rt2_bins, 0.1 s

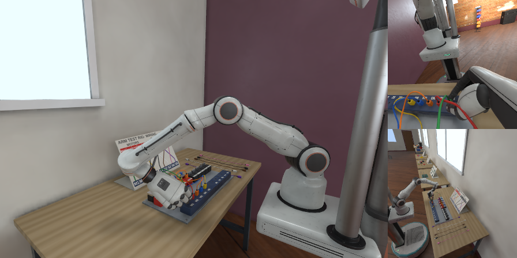R 490 176 87, -1 -71 -71, -98 15 -13, 0, tips 18 53 177, 22 81 179, 9 65 89, -14 61 79, -31 59 72. Base. Camera 72 791 533, 52 -83 -19, -85 -53 2

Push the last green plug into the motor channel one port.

0 128 128 127 128 128 128 255 128 128 128 128 128 128 128 128 128 128 128 128 128 128 128 128 128 128
